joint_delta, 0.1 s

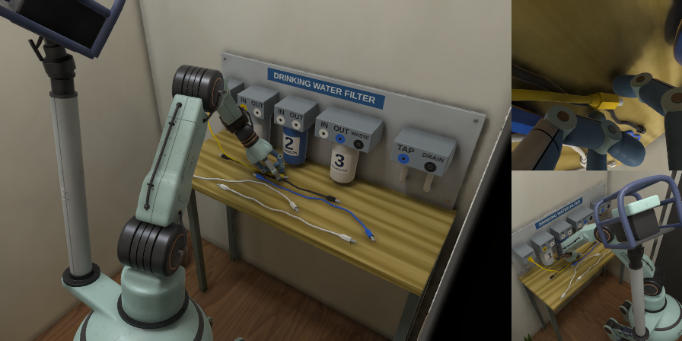R joints -19 29 95 -51 54 120, 537 34 10, 22 -53 -82, 32 -75 57, 36, tips 0 28 102, 21 12 146, -22 13 147. Torso joints 114. Base. Camera -407 -548 821, 66 47 -58, 57 -82 -1

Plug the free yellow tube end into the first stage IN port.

R500500500500500500482t500500500i487493496m513492496 B500500500
